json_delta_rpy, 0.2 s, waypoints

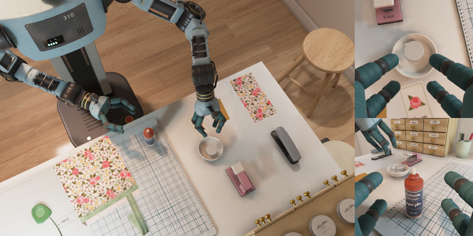R 421 66 132, 80 60 -7, 60 -80 0, 68, tips 19 -42 131, 19 42 131, -19 42 131, -19 -42 131. L 590 315 126, 52 -9 -85, -17 -98 0, 33, tips 19 25 131, 19 -24 131, -19 -24 131, -19 24 131. Camera 925 0 1235, -35 19 -92, 47 89 1

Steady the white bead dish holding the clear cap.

{"done": true}
